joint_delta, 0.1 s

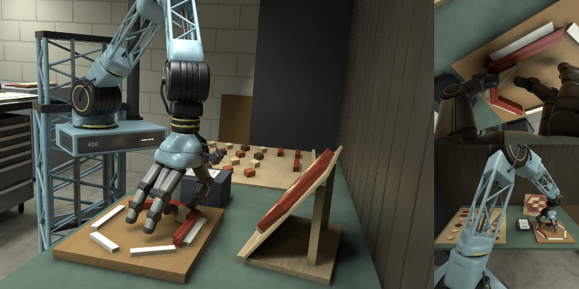R joints -18 40 -34 96 27 52 56, 753 -77 44, 0 0 -100, 13 -99 0, 26, tips 0 -26 158, 30 107 169, 0 24 160, -30 108 169. Torso joints 454. Base. Camera 1388 -509 361, -76 62 -21, 62 78 6

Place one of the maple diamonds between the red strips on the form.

R500500500500500500500502t500499500i500502500m500501500r500500500 B500500500
